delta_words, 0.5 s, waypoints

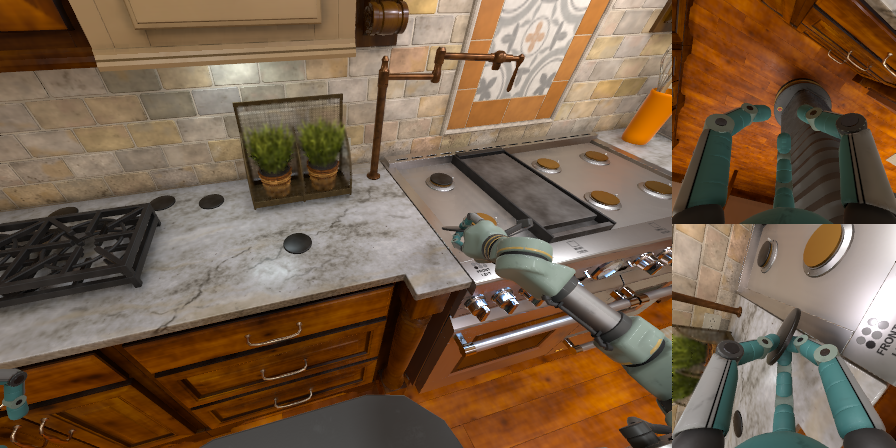R 326 490 523, 1 52 86, -1 86 -51, 1, tips 0 -14 146, 6 3 146, -5 3 146. L -437 437 89, 0 100 1, 27 -1 96, 35, tips 0 26 147, 22 -13 146, -22 -13 146. Base. Head -14 41. Camera 586, 0 66 75, 100 0 0

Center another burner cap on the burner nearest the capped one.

R right 130 down 22 away 67 tipaway 1 cw 4 open 19t500520488i474485479m526484478 L right 0 tipaway 0 open 1t500501499i501500500m500500500 B500500500
